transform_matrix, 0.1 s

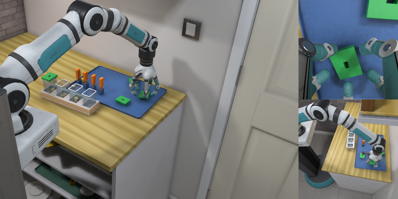R 713 -195 36, 0 0 -100, 89 46 0, 64, tips 0 -40 147, 39 -13 147, 24 33 147, -24 32 147, -39 -12 147. Base. Camera -540 -639 894, 79 26 -56, 36 -93 8
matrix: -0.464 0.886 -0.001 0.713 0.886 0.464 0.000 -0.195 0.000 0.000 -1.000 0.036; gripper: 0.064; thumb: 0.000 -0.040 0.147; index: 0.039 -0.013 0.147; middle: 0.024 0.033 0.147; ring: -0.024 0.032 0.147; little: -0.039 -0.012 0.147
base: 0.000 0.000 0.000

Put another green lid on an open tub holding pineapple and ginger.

matrix: -0.464 0.886 0.001 0.713 0.886 0.464 0.000 -0.195 -0.001 0.001 -1.000 0.024; gripper: 0.055; thumb: 0.000 -0.035 0.147; index: 0.034 -0.012 0.147; middle: 0.021 0.029 0.147; ring: -0.021 0.027 0.147; little: -0.034 -0.011 0.147
